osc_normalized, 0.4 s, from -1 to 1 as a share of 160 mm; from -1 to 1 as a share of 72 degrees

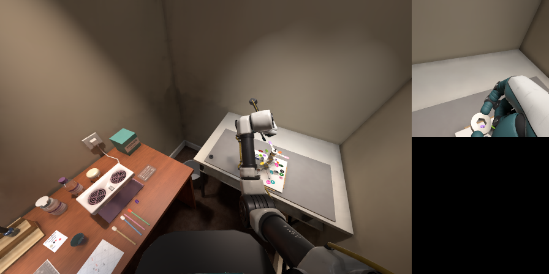R 595 -293 1022, 41 12 -91, 30 -95 0, 13, tips 17 27 106, 17 66 108, 6 45 65, -10 42 58, -22 41 52. Base. Camera 76 -4 1516, 70 -1 -71, -2 -100 0

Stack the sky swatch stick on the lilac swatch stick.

[0.000, -0.002, 0.000, 0.000, 0.000, 0.000, 1.00, 0.000, 0.000, 0.000, 0.000, 0.000, 0.000, 0.000, 0.000, 0.000, 0.000, 0.000, 0.000, 0.000, 0.000, 0.000, -0.023, 0.239, -0.128]
